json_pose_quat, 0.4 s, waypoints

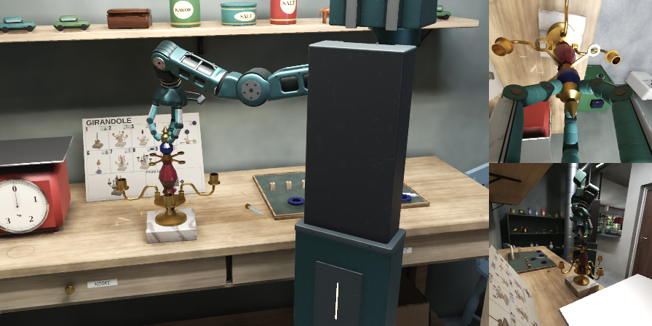R -61 599 307, -22 4 -97, -93 -31 20, 25, tips 0 -22 152, 18 10 152, -18 10 152. Base. Camera -1200 -399 761, 79 51 -34, 53 -85 -1
{"arm": {"position": [-0.061, 0.599, 0.307], "rotation": [0.048, 0.804, -0.584, -0.102], "gripper": 0.025, "thumb": [0.000, -0.022, 0.152], "index": [0.018, 0.010, 0.152], "middle": [-0.018, 0.010, 0.152]}, "base": [0.000, 0.000, 0.000]}

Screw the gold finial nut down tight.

{"arm": {"position": [-0.061, 0.601, 0.306], "rotation": [0.092, 0.983, -0.144, -0.068], "gripper": 0.030, "thumb": [0.000, -0.024, 0.152], "index": [0.020, 0.011, 0.152], "middle": [-0.021, 0.012, 0.152]}}
